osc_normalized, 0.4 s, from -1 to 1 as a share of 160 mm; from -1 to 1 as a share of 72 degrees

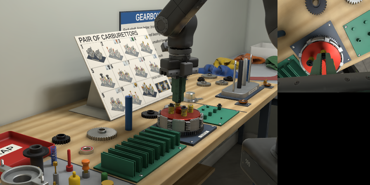R 289 -339 93, 0 0 -100, -92 -40 0, 9. Base. Camera 544 720 394, -12 -96 -26, -99 12 1

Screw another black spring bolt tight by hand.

[0.000, 0.000, 0.000, 0.000, 0.003, -0.711, 1.00, 0.000, 0.000, 0.000]
